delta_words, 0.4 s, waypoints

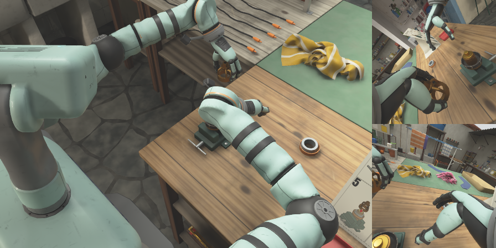R 116 687 581, -8 90 42, 98 -1 21, 72, tips 13 -3 105, 18 81 105, 4 82 105. L 77 690 749, 0 100 0, -78 0 63, 38, tips 13 -14 104, 19 -66 105, 3 -64 105. Base. Camera 839, -5 78 63, 100 6 0

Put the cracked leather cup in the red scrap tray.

R left 70 down 20 away 10 tipaway 14 cw 1 tipleft 4t500500500i500500500m499500500 L right 0 tipaway 0 close 15t503472492i499520495m501510497 B500500500
